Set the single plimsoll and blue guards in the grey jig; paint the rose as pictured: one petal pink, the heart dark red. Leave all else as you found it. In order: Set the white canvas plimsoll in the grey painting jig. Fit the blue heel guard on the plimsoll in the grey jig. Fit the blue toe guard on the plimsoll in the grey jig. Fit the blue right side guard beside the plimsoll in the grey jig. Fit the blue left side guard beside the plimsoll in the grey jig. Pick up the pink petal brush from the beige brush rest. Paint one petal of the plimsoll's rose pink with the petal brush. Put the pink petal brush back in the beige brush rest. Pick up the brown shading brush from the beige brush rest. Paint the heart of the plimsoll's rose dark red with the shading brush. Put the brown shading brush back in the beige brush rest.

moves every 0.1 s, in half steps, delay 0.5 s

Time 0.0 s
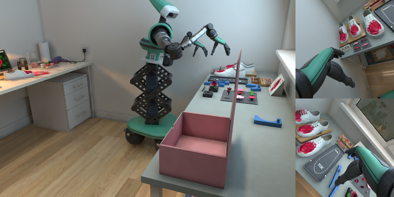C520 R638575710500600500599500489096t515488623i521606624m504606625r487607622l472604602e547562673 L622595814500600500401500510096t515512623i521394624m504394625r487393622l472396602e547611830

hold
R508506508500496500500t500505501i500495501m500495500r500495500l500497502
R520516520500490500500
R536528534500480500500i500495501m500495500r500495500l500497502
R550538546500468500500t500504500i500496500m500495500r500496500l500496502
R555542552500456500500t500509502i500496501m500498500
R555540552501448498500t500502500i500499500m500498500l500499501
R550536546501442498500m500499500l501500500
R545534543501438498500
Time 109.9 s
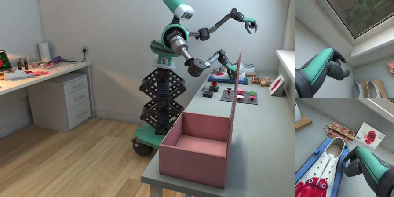C520 R663620699510598517591498458003t515534624i516559625m507545563r490543556l478542550e579585637 L716538757534594496407535511014t515473624i515433625m506457574r490460566l479461560e630546817

Rt500499500i500501500
R498500499500498500500t500499500i500502500
Rt501499499i500502499
Rt501498500i500502500
Rt500494500i499505500m500498503r500498504l500499503
Rt500496500m500497505
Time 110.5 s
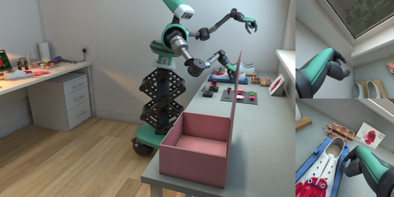C520 R664620698511598517591498458004t515533624i516559626m507545563r490543556l478542550e579585637 L716538757534594496407535511014t515473624i515433625m506457574r490460566l479461560e630546817

Rm499499507r500498507l501498506
Rt499498501i500501500m499500504l500499503
R500492500t499499501m500500503r500500503l501498504
R500478500m500500502r500500502l501499503
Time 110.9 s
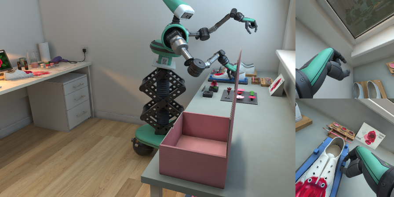C520 R663620698510598518591498459007t516531624i516562625m507545563r490543556l478542550e578585636 L716538757534594496407535511014t515473624i515433625m506457574r490460566l479461560e630546817

R500462500t500501500m500500502r500500502
R500450500m500500502r500500502
R498444499m500500502r500500502l500500501e518482496
R498444499m500500502e518482496
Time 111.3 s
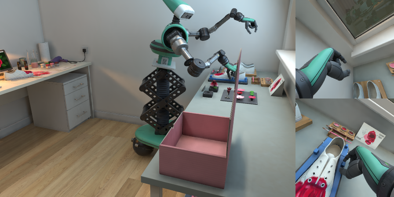C520 R663620698510598518591498459012t515527624i515567626m506543569r490541562l478540556e578585636 L716538757534594496407535511014t515473624i515433625m506457574r490460566l479461560e630546817

R500454500m500501502e515486498
R499464502
R500476500
Rm500501501
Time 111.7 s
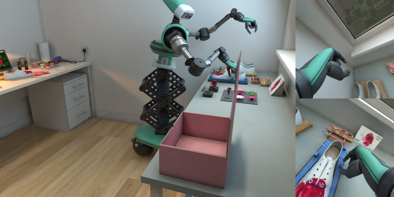C520 R664614698511598518591498459013t515527625i515567626m506542571r490541565l479539559e580583636 L716538757534594496407535511014t515473624i515433625m506457574r490460566l479461560e630546817

R500498500
hold
hold
Rt500499500i500502500
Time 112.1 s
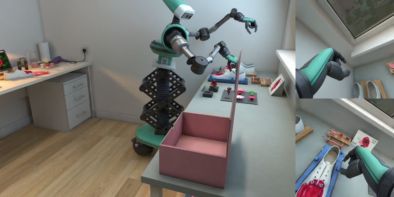C520 R663604698511598518591498459013t515527625i515567626m507543573r490541566l479539559e583580636 L716538757534594496407535511014t515473624i515433625m506457574r490460566l479461560e630546817

Rt500491502i499511502
Rt500477502i499525502
Rt500468500i500533499
Rt500469497i501527496
Ri501515496
hold
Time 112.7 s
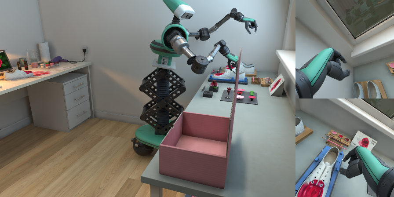C520 R663602698510598518591498459013t515527625i515567626m507544574r490541566l479539559e584580636 L716538757534594496407535511014t515473624i515433625m506457574r490460566l479461560e630546817

hold
hold
hold
hold
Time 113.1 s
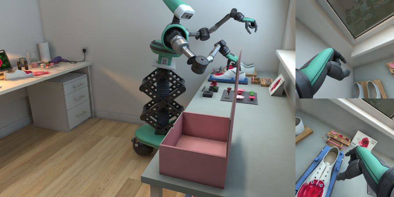C520 R663602698510598518591498459059t515497626i515598626m507544574r490541566l479539559e584580636 L716538757534594496407535511014t515473624i515433625m506457574r490460566l479461560e630546817

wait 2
R500496500 L498496499
Re506508500 Le505504497
Re513520499 L498496499e509512496
Re519530499 Le514518493
R500498500e521530497 L502496501e516518494
Re521528499 L500498500e514518493
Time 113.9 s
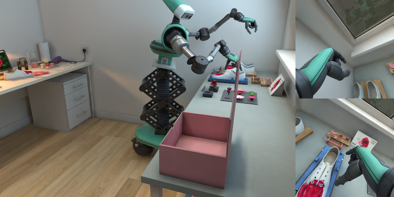C520 R663602698510598518591498459070t515488623i515603625m507544574r490541566l479539559e584580636 L716538757534594496407535511014t515473624i515433625m506457574r490460566l479461560e630546817

R500498500e516522500 L498500499e512514495
R500498500e510512501 L498498499e507508498
hold
hold
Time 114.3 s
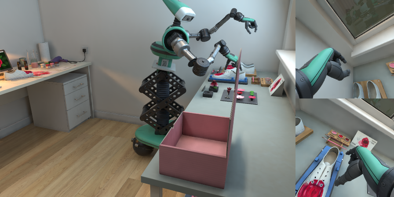C520 R663602698510598518591498459070t515488623i515603625m507544574r490541566l479539559e586583636 L716538757534594496407534511014t515473624i515433625m506457574r490460566l479461560e631549816

hold
hold
L500500500
hold
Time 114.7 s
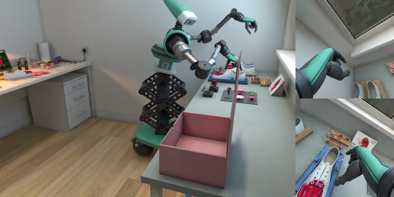C520 R664602698510598518591498459070t515488623i515603625m507544574r490541566l479539559e589588635 L716538757534594496407535510014t515473624i515433625m506457574r490460566l479461560e634552815

hold
hold
hold
hold
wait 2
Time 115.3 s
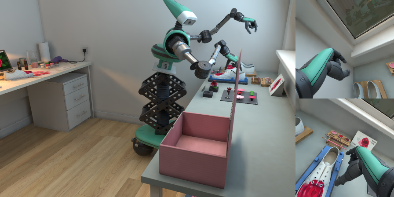C520 R664602698510598518591498459070t515488623i515603625m507544574r490541566l479539559e589588635 L716538757534594496407535511014t515473624i515433625m506457574r490460566l479461560e634552815

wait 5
R505500503t500510502i500494501
R513502506t500515501i500489500
R521502508t500515499i500489500
R524502511t500511495
R528502512t500509489i500493491
R531502514t501511484i500489483
R537500518t501509487i501489484
R542498521t501511492i501491490
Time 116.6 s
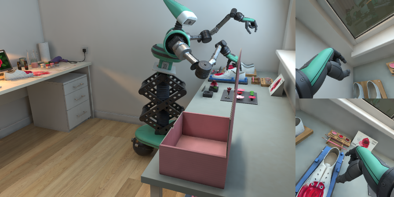C520 R665603699510598518591498459054t515499625i515593627m507544574r490541566l479539559e590588636 L716538757534594496407535511014t515473624i515433625m506457574r490460566l479461560e634552815

R545498524499500498500t501511497i502490497
R549500525t501511499i501491499
R552502524499500496500t501509500i501489500
R554500523i501495500
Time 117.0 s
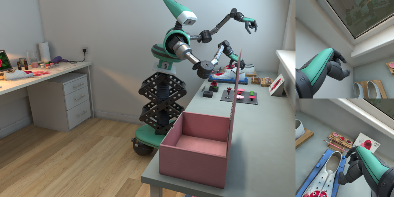C520 R672603702510598518591498459034t516513612i515580614m507544574r490541566l479539559e594589640 L716538757534594496407535511014t515473624i515433625m506457574r490460566l479461560e634552815

R554502523499498496500i501495500
R553504520498498493500t500499500i500499500
R554510514498498493500t500498498i501494498m500500499r500500499l500500499e521490524
R555512510498498493500t500498500i500499500m499500500r500499500l500500501e519488522
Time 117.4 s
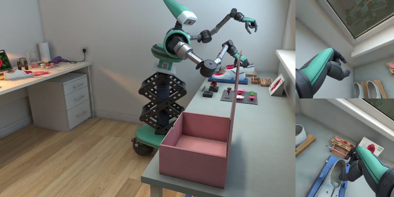C520 R682603707511598517591497459016t517526607i517569608m507544574r490541566l479539559e601589647 L716538757534594496407535511014t515473624i515433625m506457574r490460566l479461560e634552815

R552516506498498493500t500501499i500498499
R545520502500498494500t501507498i501495498m500500498r500500499l501501499
R538526498499498496500t500502500i499501500m501500500r500501500l501500500
R533528494499500496500t500502500i500499500
